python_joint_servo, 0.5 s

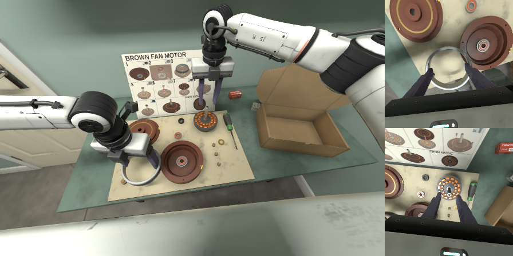R joints 92 22 -87 76 -90 94 -126, 536 -105 169, 0 0 -100, 1 -100 0, 45. L joints 94 46 -103 132 85 -81 76, 320 157 97, -1 0 -100, -17 -99 0, 97. Torso joints 392. Base. Camera 143 -6 531, 59 -5 -81, -9 -100 0
right.servo_j([1.598, 0.378, -1.511, 1.324, -1.563, 1.645, -2.200])
right.gripper.move(0.045)
left.servo_j([1.635, 0.798, -1.798, 2.296, 1.490, -1.408, 1.330])
left.gripper.move(0.097)
torso.move(0.392)
base.move(0.000, 0.000, 0.000)

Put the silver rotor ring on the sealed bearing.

right.servo_j([1.598, 0.377, -1.511, 1.325, -1.563, 1.645, -2.198])
left.servo_j([1.602, 0.372, -1.744, 2.023, 1.530, -1.409, 1.481])
left.gripper.move(0.100)
